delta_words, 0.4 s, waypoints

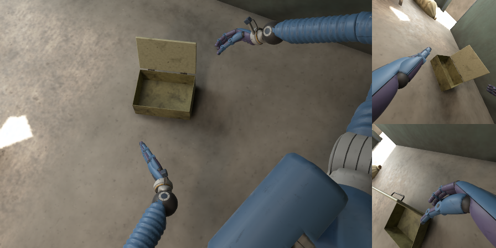R 70 1449 910, -84 42 -33, -7 53 85, 42, tips 15 13 144, 23 70 142, 6 70 142, -10 72 137. L -119 1465 503, 48 25 84, 85 -36 -38, 31, tips 62 -120 83, 27 -161 111, 4 -172 118, -18 -163 112. Camera 1667, -4 93 38, 100 4 0

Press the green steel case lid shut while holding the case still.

R left 86 down 18 away 90 tipnear 18 ccw 8 tipright 18 open 2t500499500i500501500m500501500r500500500 L right 100 down 56 away 90 tipnear 6 cw 1 tipright 4 open 1i500499500
